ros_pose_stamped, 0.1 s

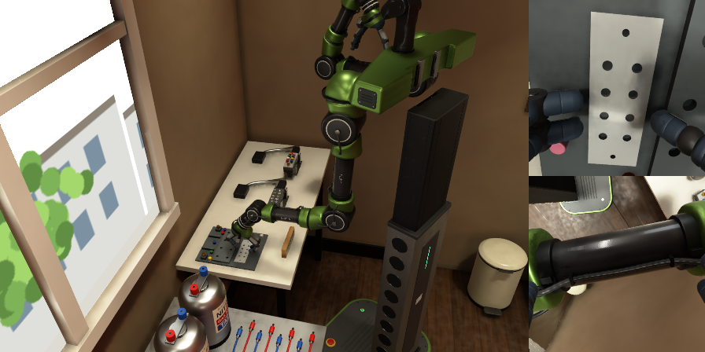R 275 -196 1626, 0 0 -100, 100 0 0, 126, tips 0 -75 146, 12 74 147, -12 74 147. L 457 373 873, 0 0 -100, 87 49 0, 47, tips 0 33 130, 12 -32 131, -12 -32 131. Base. Camera -663 1274 2261, 60 -56 -58, -71 -70 -5
right_pose: {position: {x: 0.2754, y: -0.1964, z: 1.6260}, orientation: {x: -0.707, y: -0.707, z: 0.001, w: 0.001}}
right_gripper: {position: 0.1261}
right_thumb: {thumb_x: 0.0000, thumb_y: -0.0748, thumb_z: 0.1456}
right_index: {index_x: 0.0115, index_y: 0.0736, index_z: 0.1467}
right_middle: {middle_x: -0.0115, middle_y: 0.0736, middle_z: 0.1467}
left_pose: {position: {x: 0.4565, y: 0.3731, z: 0.8727}, orientation: {x: -0.503, y: -0.864, z: 0.000, w: 0.001}}
left_gripper: {position: 0.0475}
left_thumb: {thumb_x: 0.0000, thumb_y: 0.0329, thumb_z: 0.1298}
left_index: {index_x: 0.0115, index_y: -0.0318, index_z: 0.1307}
left_middle: {middle_x: -0.0115, middle_y: -0.0315, middle_z: 0.1307}
base: {forward: 0.0000, left: 0.0000, turn_left: 0.000}

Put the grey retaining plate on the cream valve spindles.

left_pose: {position: {x: 0.4561, y: 0.3731, z: 0.8605}, orientation: {x: -0.500, y: -0.866, z: 0.000, w: 0.001}}
left_gripper: {position: 0.0477}
left_thumb: {thumb_x: 0.0000, thumb_y: 0.0330, thumb_z: 0.1297}
left_index: {index_x: 0.0115, index_y: -0.0313, index_z: 0.1313}
left_middle: {middle_x: -0.0115, middle_y: -0.0315, middle_z: 0.1309}
base: {forward: 0.0002, left: -0.0001, turn_left: -0.001}
